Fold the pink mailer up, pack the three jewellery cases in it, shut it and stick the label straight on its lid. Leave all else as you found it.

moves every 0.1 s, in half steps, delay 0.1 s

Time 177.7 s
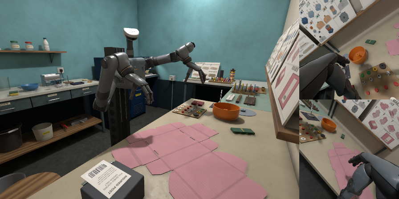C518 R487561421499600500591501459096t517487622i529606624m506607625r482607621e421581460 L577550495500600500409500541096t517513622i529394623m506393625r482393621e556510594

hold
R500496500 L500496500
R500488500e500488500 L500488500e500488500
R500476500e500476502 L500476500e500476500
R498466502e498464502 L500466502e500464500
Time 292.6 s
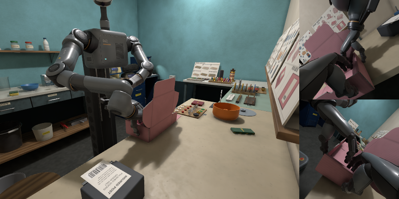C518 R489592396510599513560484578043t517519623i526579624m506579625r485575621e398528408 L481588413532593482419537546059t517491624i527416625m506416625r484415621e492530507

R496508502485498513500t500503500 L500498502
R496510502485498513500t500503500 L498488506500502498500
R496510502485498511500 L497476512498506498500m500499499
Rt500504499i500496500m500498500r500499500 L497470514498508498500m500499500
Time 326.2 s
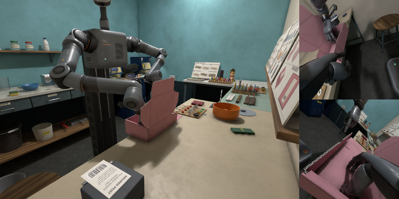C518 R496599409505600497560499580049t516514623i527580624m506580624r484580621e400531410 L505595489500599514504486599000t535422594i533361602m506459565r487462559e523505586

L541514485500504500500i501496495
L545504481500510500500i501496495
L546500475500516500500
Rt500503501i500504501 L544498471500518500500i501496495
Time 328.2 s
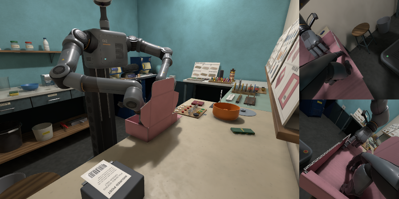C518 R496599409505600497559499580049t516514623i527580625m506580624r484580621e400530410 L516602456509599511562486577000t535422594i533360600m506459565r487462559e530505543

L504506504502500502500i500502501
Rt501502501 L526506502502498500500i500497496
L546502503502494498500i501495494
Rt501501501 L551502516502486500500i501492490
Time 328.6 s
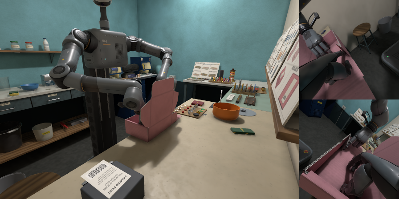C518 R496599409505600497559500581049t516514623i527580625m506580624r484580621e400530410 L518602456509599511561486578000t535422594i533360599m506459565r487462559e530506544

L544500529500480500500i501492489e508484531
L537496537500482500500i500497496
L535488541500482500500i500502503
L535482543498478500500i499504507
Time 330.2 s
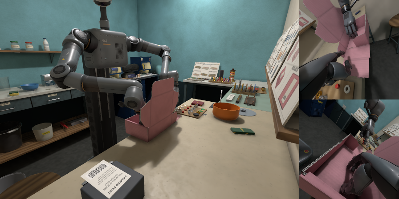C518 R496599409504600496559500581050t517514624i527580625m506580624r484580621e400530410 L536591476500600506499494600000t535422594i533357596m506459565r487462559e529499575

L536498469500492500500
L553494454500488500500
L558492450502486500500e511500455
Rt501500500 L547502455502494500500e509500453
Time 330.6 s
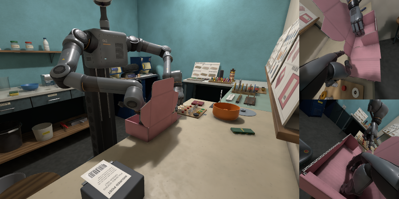C518 R496599409505600496559500581050t517514624i527580625m506580624r484580621e400530410 L544590470500600505493495600000t535422594i533357597m506459565r487462559e530500570

L527522460502510500500e508502446
Ri500505501 L511536465504522500500e506504438
L506538468506526500500e502508440
L499530482506528500500
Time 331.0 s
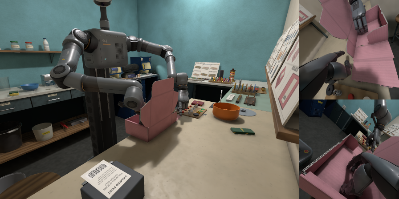C518 R496599409505600497559500581050t517513624i527580625m506580624r484580621e400530410 L549595462500600508502492600000t535422594i533357597m506459565r487462559e532501558

L488514505508528499500
L479502519508528499500
L469500516506526498500i500499498
L462500501504524500500i500496495
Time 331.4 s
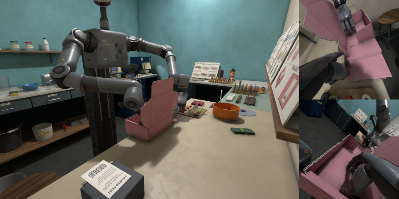C518 R496599409505600497559499581050t517514624i527580625m506580624r484580621e400530410 L545597463503599513523487597000t535422594i533357597m506459565r487462559e532501553

L459500487502520500500i500496494
L459500479500512500500
L460502477500500502500i500496494
L464506477500492502500i501496494
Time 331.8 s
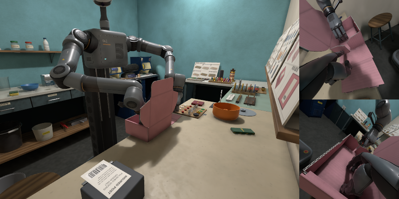C518 R496599409505600497559499581050t517514624i527580625m506580624r484580621e400530410 L536597461505599513533486593000t535422594i534355594m506459565r487462559e532501552

L466510473500490500500
Ri501505500 L472514468500488500500i500496494e496510478
L479518462500486500500
L487520461500488500500
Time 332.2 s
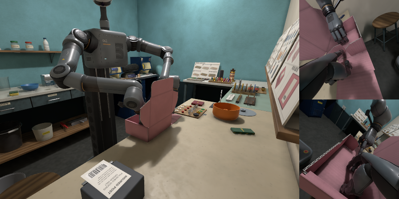C518 R496599409505600497559499581050t517514624i527580625m506580624r484580621e400530410 L528599455503599514525486596000t535422594i534351589m506459565r487462559e532503549

L495520460500488500500i500501500
L505516460500490500500i500503505
L513512465500494500500i499508511
L514506473i499509512
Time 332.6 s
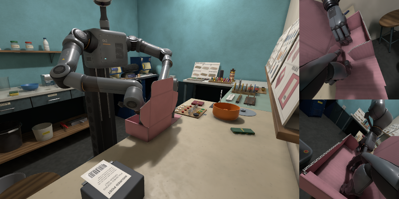C518 R496599409505600497559500581050t517514624i527580625m506580624r484580621e400530410 L527602447502599514517486597000t535422594i534352589m506459565r487462559e529507542

L509504485i499510512
L506502502i499509509
L498502524502500500500i499505505
L493504540502504500500i500500499
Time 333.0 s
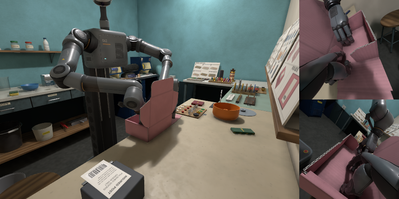C518 R496599409505600497559500581050t517514623i527580625m506580624r484580621e400530410 L528602446502599513518487598000t535422594i533362602m506459565r487462559e529508540

L503506548502510500500i501495494
L515504547502514500500i501494493
L525502540502516500500i501492490e511474519
L534498533502516500500i500496495
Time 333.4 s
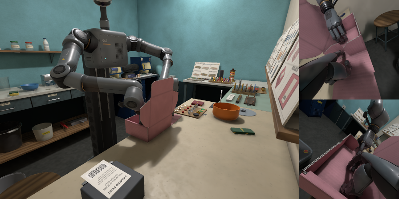C518 R496599409505600497559500581050t517514623i527580625m506580624r484580621e400530410 L529602456504599513526486596000t535422594i533357596m506459565r487462559e531506548

L538490525502516502500i500500501
L536488523500510502500i500503504
L528490522494498502500
L519494521492484501500i500502502
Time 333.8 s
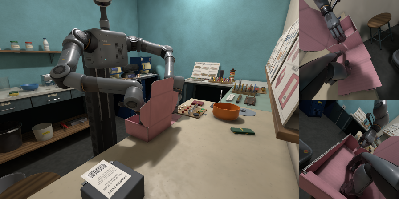C518 R496599409505600497559500581050t517514623i527580625m506580624r484580621e400530410 L536600462505599512534487593000t535422594i533356595m506459565r487462559e532501551

L507498517490474503500
L497502512488470503500
L493504512488468503500
L493504508490474503500
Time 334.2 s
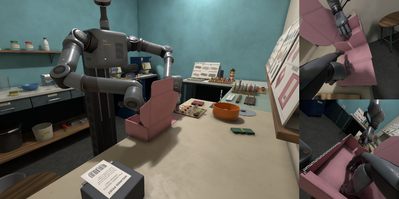C518 R496599409505600497559500581050t517514623i527580625m506580624r484580621e400530410 L536599466501600504515496599000t535422594i533357596m506459565r487462559e532501560

hold
hold
hold
hold
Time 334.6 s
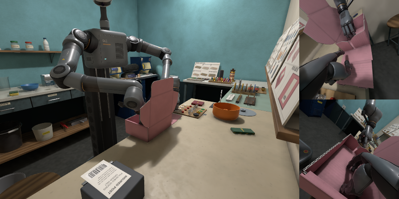C518 R496599409505600497559500581050t517514624i527580625m506580624r484580621e400530410 L535599467500600501507499600000t535422594i533357596m506459565r487462559e530505566

L478510530494486500500
L453516563488474499500
L444518576486472499500
L447516574486472497500
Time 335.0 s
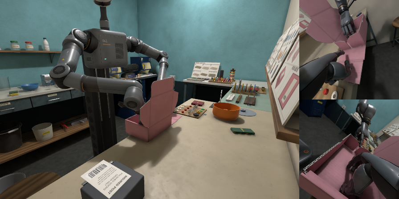C518 R496599409505600497559500581050t517514623i527580625m506580624r484580621e400530410 L529600475501600495495505600000t535422594i533357596m506459565r487462559e525511577

Rt501499500 L445518572488470497500
L445518572488470497500
L445520572486472497500
L449524569486472497500
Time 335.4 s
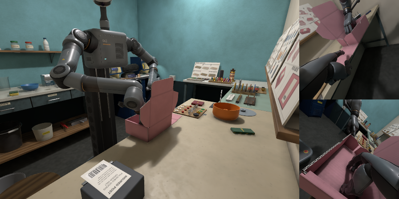C518 R497599409505600497559500581050t517513623i527580625m506580624r484580621e400530410 L516603491505599486473515595000t535422594i533357596m506459565r487462559e503524600

L465544546488474497500
Rt500500501 L481566519492478495500
L496570498494484496500
L511556485496490498500
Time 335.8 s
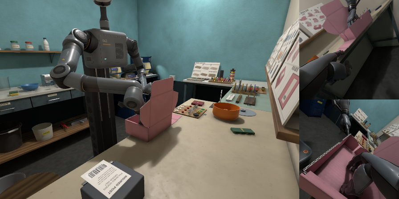C518 R496599409505600497559500581050t517513623i527580625m506580624r484580621e400530410 L509614500510597479458523588000t535422594i533357596m506459565r487462559e473535608

L528528476498494500500
L536500473
L530476478500504500500
L519458485500508500500
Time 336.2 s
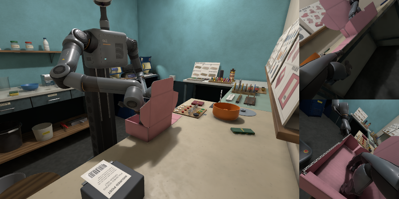C518 R496599409505600496559500580050t517514624i527580625m506580624r484580621e400530410 L515618495512597477455525586000t535422594i533357596m506459565r487462559e469542602

L517452487500514500500
Ri500504500 L519450485500522500500
L526450480500532500500i500499499
L532450474500538502500i500498498
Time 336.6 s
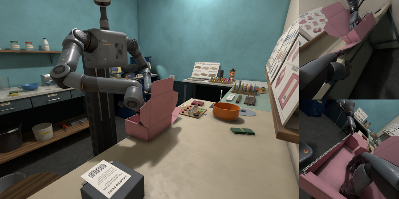C518 R496599409505600496559500580050t517514624i527580625m506580624r484580621e400530410 L518607492509597476468526591000t535422594i533358597m506459565r487462559e484534605

L534454468500542502500
L533460464498544502500i500498498
L533462462498542502500
L533464460498542502500i500498497
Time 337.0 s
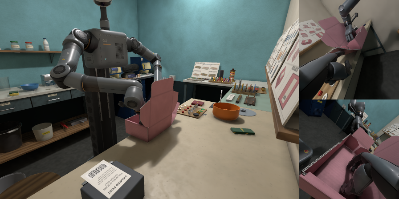C518 R497599409504600496559501580050t517513624i527580624m506580624r484580621e400530410 L524597486501596473498527596000t535422594i533357596m506459565r487462559e511516598

Rt501499499 L529466456496544502500i501496494e574426421
L526468452496544504500
L516472447496542504500i501496494
L510472443496542504500
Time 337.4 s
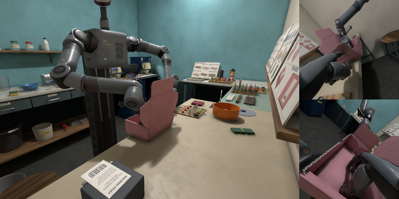C518 R497599409505600497559500581051t517513623i527580624m506580624r484580621e400530410 L530589476491595471528530591000t535422594i533356595m506459565r487462559e527500582

L506474440496544504500i501496494
Rt500500501i500504501 L504476442496540504500
L503486464498524502500
Li501496494
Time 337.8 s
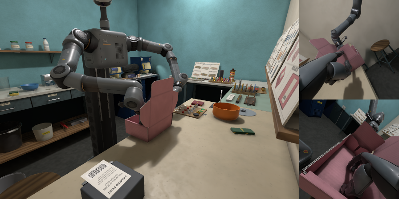C518 R497599409505600497559499581050t517513623i527580624m506580624r484580621e400530410 L530584465481594472553534578000t535422594i534355593m506459565r487462559e533497564

Rt500500501
Li501496494
Li500496494
hold
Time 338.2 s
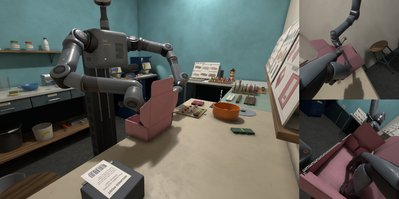C518 R497599410505600497559500580050t517513624i527579625m506580624r484580621e400530410 L530583465481594472554534577000t535422594i534352589m506459565r487462559e533497562

L500504494i500500499
Li500503504
L502504496i499505507
Li500503505
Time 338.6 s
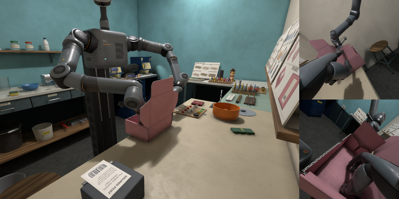C518 R497599409505600496559500580050t517513624i527580625m506580624r484580621e400530410 L530584464481594472554534577000t535422594i534353591m506459565r487462559e533497561

Li500499499
Li501496494
Lt500502503i500498498m500500501
Ri500505500 Lt499516516i499508510m500502512r500502505
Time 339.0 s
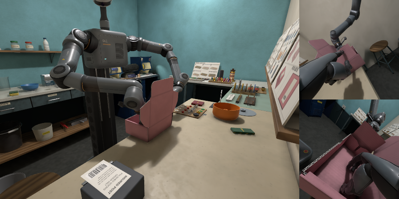C518 R497599409505600497559500580050t517513624i527580625m506580624r484580621e400530410 L530584464481594472554534577000t535422594i534354593m506459565r487462559e533497561

Lt494542529i497521521m500489540r501501527
Lt488570528i496530526m500458556r499479554
Lt485573514i497530521m500435546r496444556
Ri500505501 Lt487552500i498518510m500444521r494431534
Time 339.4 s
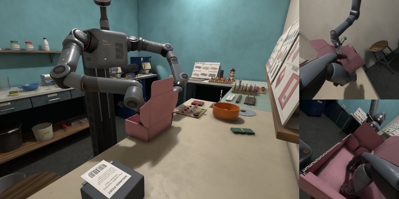C518 R497599409505600496559500580050t517514624i527580624m506580624r484580621e400530410 L530584464481594472554534577047t528472626i531378616m506439615r487458601e533497561

Lt492528495i499512506m500469503r496455510
Li499507503m500488499r498481499
Lr499491498
Li500501500m500496499
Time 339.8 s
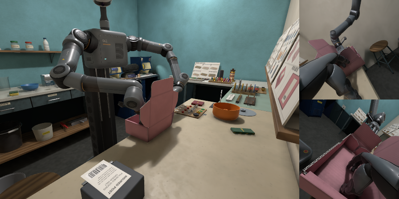C518 R496599409505600497559500580050t517514624i527580625m506580624r484580621e400530410 L530584464481594472554534577096t517512622i529395624m506395625r483400622e533497561

Lm500497499
Rt501500499 L502496496500500502500t500498501i500502501m500501500r500503500
L498462496496498506500t500496501i500503500m500505500r500505500
L493432491489494507500i500503500r500505500
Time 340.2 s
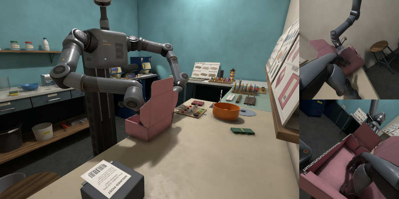C518 R496599409505600497559500580050t517514623i527580625m506580624r484580621e400530410 L530582464480594472553535577096t517512622i529399625m506394625r482396621e533497561

L482450477487494509500t500496501i500504500m500504500r500505500
L471488458485498509500t500492501i500504500m500505500r500505500
Rt500500501 L468510448485500511500i500504500m500505500r500505500
L470518450487500509500i500503500m500505500r500505500
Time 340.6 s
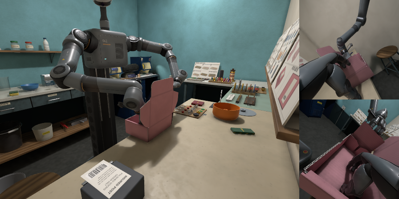C518 R496599409506600498559499581050t517513623i527580625m506580624r484580621e400531410 L524573458475589461549546574086t517504624i528404625m506401625r483402621e532496565

Ri500505500 L469520454492500505500t500497500i500503500m500505500r500505500
L471524456t499497500i500503500m500505500r500505500
L477526460t499497500i500503500m500505500r500505500
L480530467t500497500i500503500m500505500r500505500
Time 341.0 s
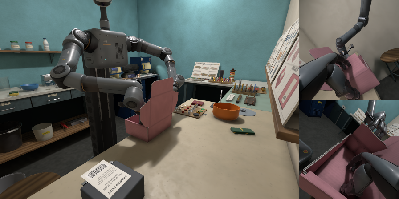C518 R496599409505600497559500580050t517513623i527580625m506580624r484580621e400530410 L517577448471586457547552572075t517499624i528408625m506407625r483408621e531505559

L484534471502500498500t500497500i500503500m500505500r500505500
L488536475504500498500i500504500m500505500r500505500
L491530483504500498500t500497500m500505500r500505500
L495522488504500496500i500504499m500505500r500505500
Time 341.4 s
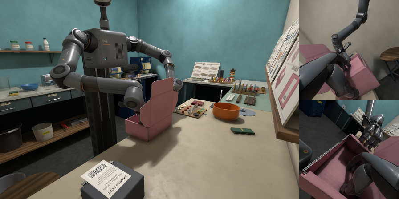C518 R496599409505600497559500580050t517513623i527580625m506580624r484580621e400530410 L513584443472586458547551572067t517496624i527412625m506413624r484414621e530510553

L495518490508500495500t500497499m500505500r500505500
L497514490513500493500t500497500i500504500m500501501r500505500
L497512490515500491500t500497499i499506500m500499500r500505500
L499514490515500491500t500495500r500505500
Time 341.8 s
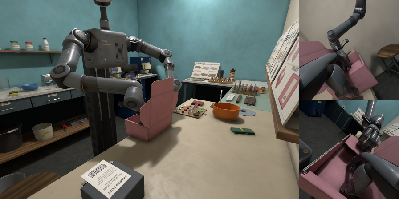C518 R496599409505600497559500580050t517514623i527580625m506580624r484580621e400530410 L512587441476590464549544575060t517493624i527416624m506417625r484420621e530509549

L499514490515500491500t500495500i500505500m500499500r500500501
L499514490517500489500t500494500i500499500r500499500
L501518492523500488500t500495500
L502522494527502484500t500495500
